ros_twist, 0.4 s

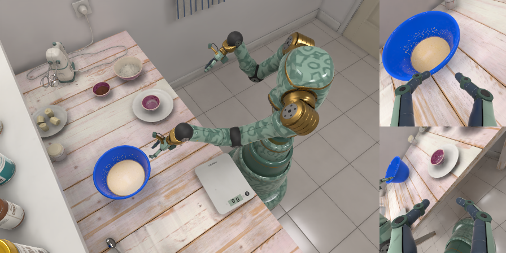R 395 -122 184, 59 45 -67, 10 -86 -50, 36, tips 0 -24 96, 0 23 97. L 534 300 135, 68 26 -68, 9 -96 -28, 34, tips 0 23 96, 0 -22 97. Camera 307 690 1049, 10 -50 -86, -98 -20 0

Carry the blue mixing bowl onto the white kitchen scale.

right_twist: {linear: {x: 0.000, y: 0.000, z: 0.000}, angular: {x: 0.00, y: 0.00, z: 0.00}}
right_gripper: {position: 0.036}
right_thumb: {thumb_x: 0.000, thumb_y: 0.000, thumb_z: 0.000}
right_index: {index_x: 0.000, index_y: 0.000, index_z: 0.000}
left_twist: {linear: {x: -0.013, y: 0.096, z: 0.020}, angular: {x: -0.45, y: -0.11, z: 0.53}}
left_gripper: {position: 0.035}
left_thumb: {thumb_x: 0.000, thumb_y: 0.000, thumb_z: 0.000}
left_index: {index_x: 0.000, index_y: -0.004, index_z: 0.000}
